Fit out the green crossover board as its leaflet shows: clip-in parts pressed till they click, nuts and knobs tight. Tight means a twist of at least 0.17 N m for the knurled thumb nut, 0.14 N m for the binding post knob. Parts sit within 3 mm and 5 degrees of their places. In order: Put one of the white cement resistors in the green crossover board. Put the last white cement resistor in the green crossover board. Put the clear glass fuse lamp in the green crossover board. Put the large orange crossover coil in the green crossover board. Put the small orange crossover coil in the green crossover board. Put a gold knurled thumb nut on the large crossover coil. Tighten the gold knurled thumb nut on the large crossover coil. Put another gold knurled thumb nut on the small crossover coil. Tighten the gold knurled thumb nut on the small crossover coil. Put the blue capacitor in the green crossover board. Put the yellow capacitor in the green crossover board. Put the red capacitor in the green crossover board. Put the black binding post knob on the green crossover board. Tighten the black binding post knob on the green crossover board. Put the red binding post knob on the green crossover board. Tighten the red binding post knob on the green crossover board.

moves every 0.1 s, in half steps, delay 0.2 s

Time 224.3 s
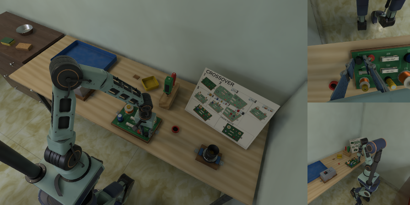C553 R490741375500600500401500516033e430609357

R500500500498398501500
R500500500501398502500
R500500500501396502500
R500500500500396500500
R500500500500398500500
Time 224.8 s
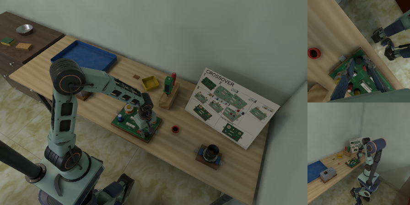C553 R490741375500600500433500426033e434608351

R500500500498398501500
R500500500498398501500
R500500500500396503500
R502500499501398502500
R500500500500396500500
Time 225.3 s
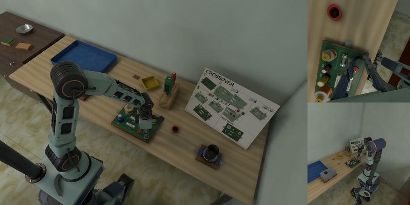C553 R490741375500600500524500403033e437608347

R500500500500396500500
R500500500498398501500
R500500500498398501500
R500500500501400502500
R500500500501396502500
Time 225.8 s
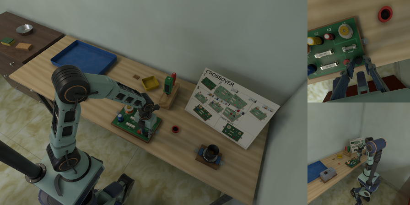C553 R490741375500600500591500458033e439607343

R500500500500396500500
R498500501498398501500
R500498500498396501500
R502500499500396500500
R500500500500396500500
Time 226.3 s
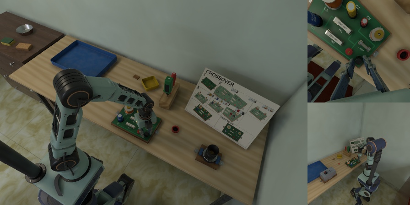C553 R490741375500600500579500561033e442607338

R500500500501420502500
R500500500500462500500
R500500500500492500500
hold
R500500500500502500467
